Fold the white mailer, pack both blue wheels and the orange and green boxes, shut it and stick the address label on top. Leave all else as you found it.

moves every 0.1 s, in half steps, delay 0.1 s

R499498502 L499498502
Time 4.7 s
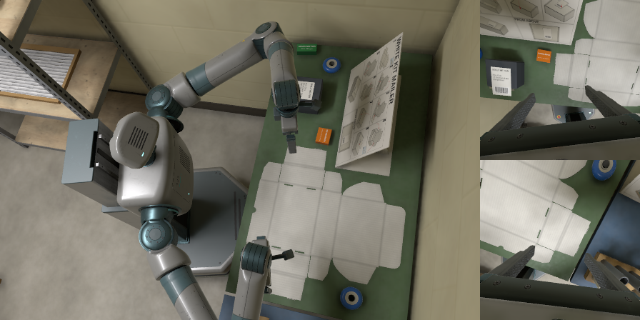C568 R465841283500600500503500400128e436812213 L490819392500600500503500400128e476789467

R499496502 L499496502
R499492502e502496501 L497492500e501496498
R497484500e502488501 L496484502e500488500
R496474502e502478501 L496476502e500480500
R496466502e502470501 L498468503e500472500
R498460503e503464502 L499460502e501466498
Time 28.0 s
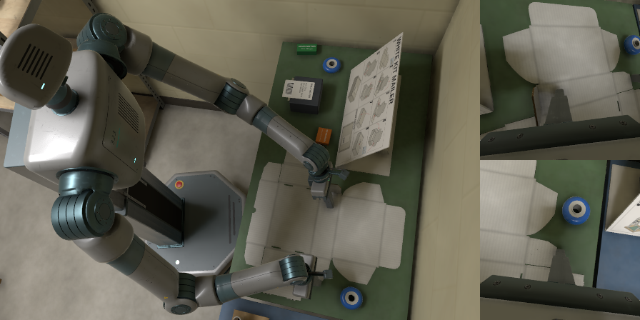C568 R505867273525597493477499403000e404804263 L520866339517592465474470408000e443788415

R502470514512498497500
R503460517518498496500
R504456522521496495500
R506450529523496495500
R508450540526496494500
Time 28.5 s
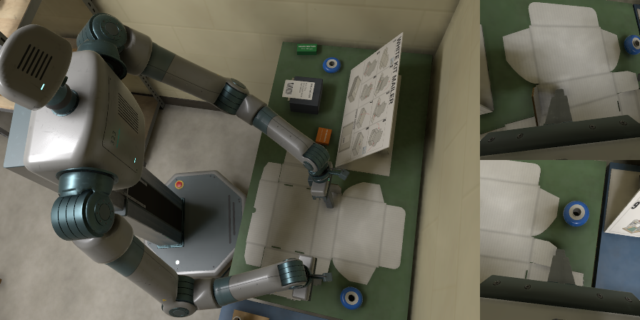C568 R505860275527596502478508403000e403804260 L520866339518592465474470408000e443788415

R512450553529496494500
R513456564525498496500
R517464576
R518478584
R519496587
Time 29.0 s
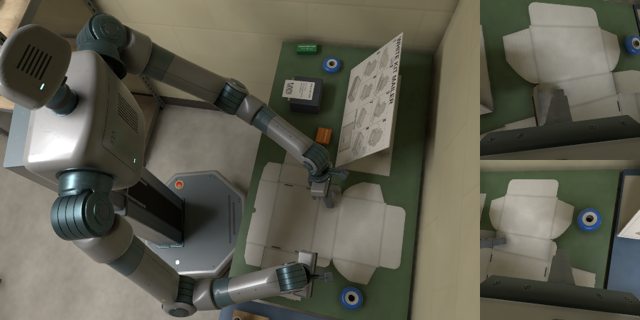C568 R507850284529594517480524405000e405804262 L520866339518592465474470408000e443788415

R518514584501500498500
R516530578
R514544566
R510554554
R508558540
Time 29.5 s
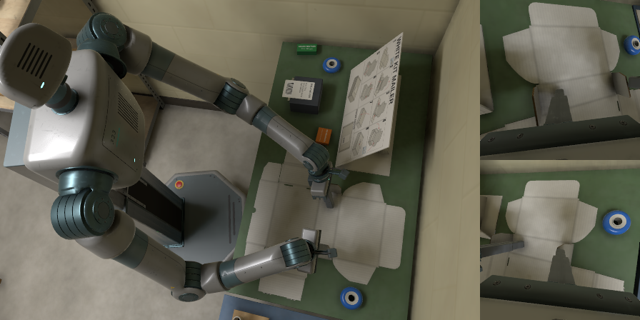C568 R512853303530593519481525405000e410806274 L520866339518592465474470408000e443788415

R507552532
R504542522
R501530513
R500520507
hold
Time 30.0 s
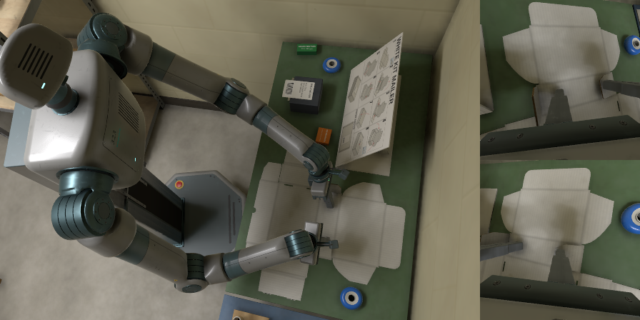C568 R513862308530594518481525405000e410807278 L520866339517592465474470408000e443788415

R497492498 L490494503
R495466489 L478460507
R493446475 L449444513
R490434463 L416448518e462532571
R475436443497500500500e492492463 L387474527
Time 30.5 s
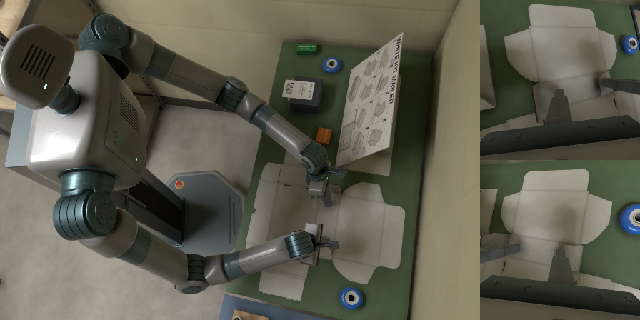C568 R513858306530594519481525405000e409807275 L516860340518592465474470408000e440792422

R455446421492500501500 L373490530
R426462418482502504500 L370496530
R395476430469504505500 L369498529
R371492450465504507500 L369500529
R360504466468504507500 L370498530
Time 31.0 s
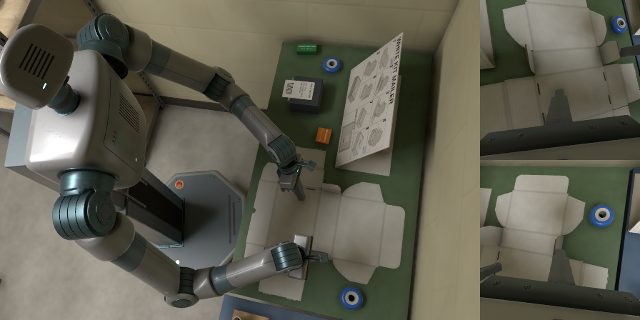C568 R499849291528596507479514403000e398807265 L490858346518592465474470408000e424801438

R358516475477504505500 L377508528
R360526483 L389524524
R360532486 L416538518
R363534486 L450540511
R372544487499500502500 L479534505
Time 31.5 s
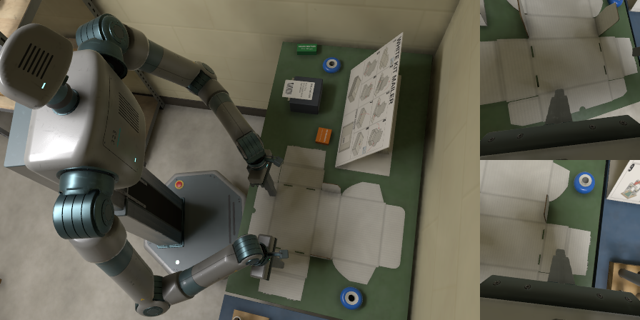C568 R472853287526596494477501403000e378808261 L468861351518592465474470408000e410806446

R389560490 L496532502
R419560493 L499526502
R454542496
hold
R497504500
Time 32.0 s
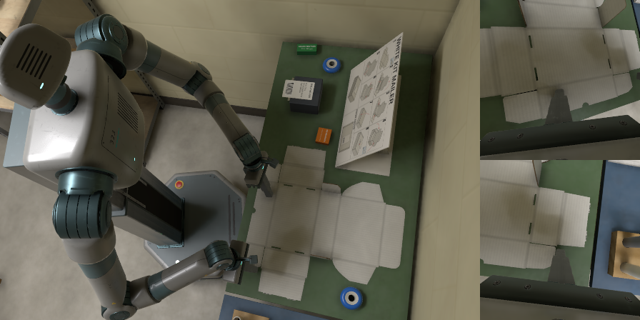C568 R450864285526596494477500403000e354805258 L466866352518592465474470408000e407807446

hold
hold
R496498499
R494500498500498500500
R494508498
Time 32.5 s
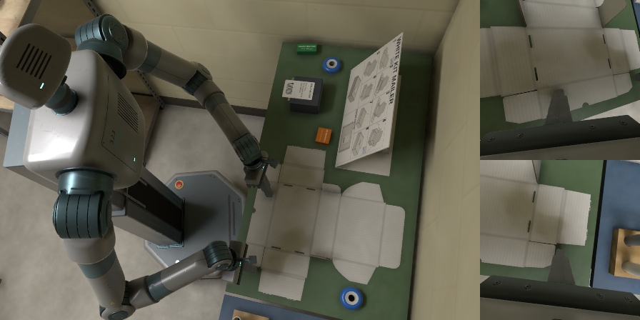C568 R450864285525597494477500403000e354805258 L466866352517592465474470408000e408807446

R497516498
R497514500
R499508502
R502502511
R503500520
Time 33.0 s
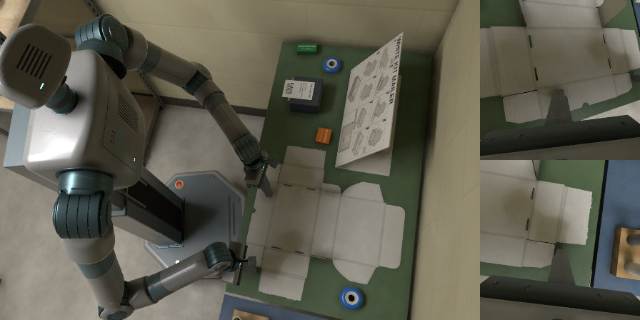C568 R450866284525597494478500403000e353805258 L466866352517592465474470408000e408807446

R503498520
R501496513
R502486511506500499500
R502476511511498498500
R502464514517498497500
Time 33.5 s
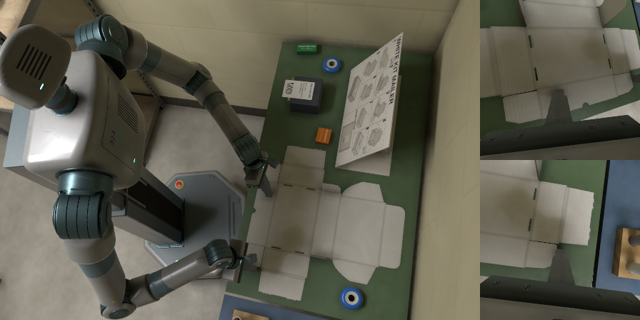C568 R450866286525597494477500403000e354806260 L466866352517592465474470408000e408807446

R502460518518498496500
R504452525521498495500
R506450533525496493500
R509448546529496494500
R513452558529496494500
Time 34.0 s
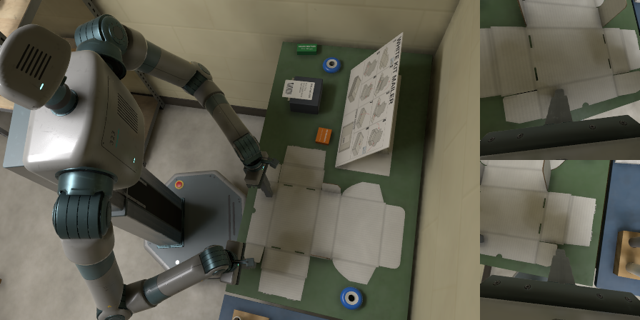C568 R451856289528596508479514403000e353804256 L466866352517592465474470408000e408807446

R513460571
R516470580511498498500
R517486586
R517502586
R517522583
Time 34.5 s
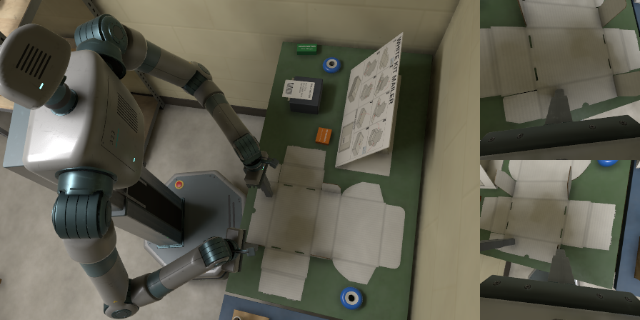C568 R455849306530594519481525405000e359807263 L466866352517592465474470408000e408807446

R515536575
R513550561
R508558547
R506556533
R503548527
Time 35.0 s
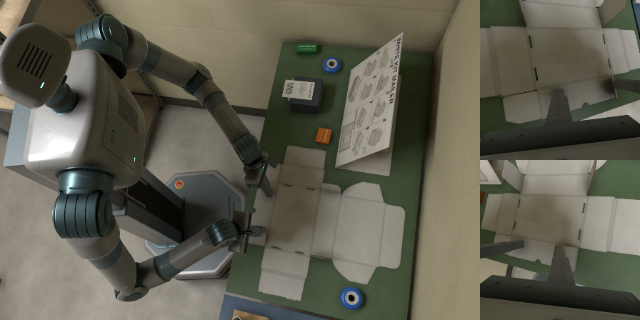C568 R458857318530594519481525405000e361811272 L466866352517592465474470408000e408807446

R503536517
R500524510
R499514504
R497502500 L499508504
R497480493 L501478516506498499500e512492511
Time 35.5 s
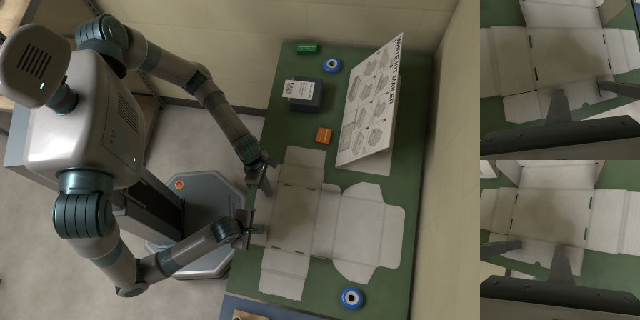C568 R458864321530594519481525405000e361812275 L466866352517592465474470408000e408807446

R494456484 L504448535508498499500
R493438468 L514444574518498496500
R489432457 L519462607525496493500
R486426448 L523486630532496493500
R488424455 L524500635533494492500
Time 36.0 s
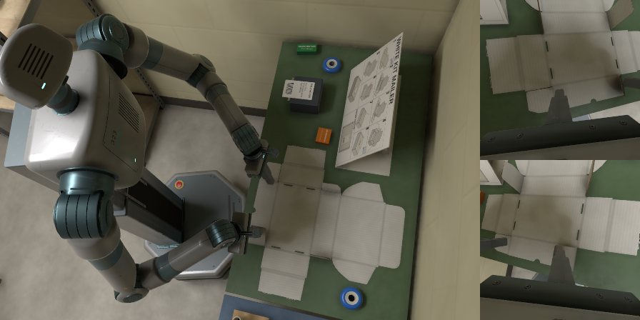C568 R457852314530594519481525405000e361810269 L469859368521595477476483405000e411803455

R498440496504500498500 L522520624530496492500
R508468540507498497500 L519536604526496494500
R509516560508498499500 L510534569
R508560550 L504520535
R502594528504500501500
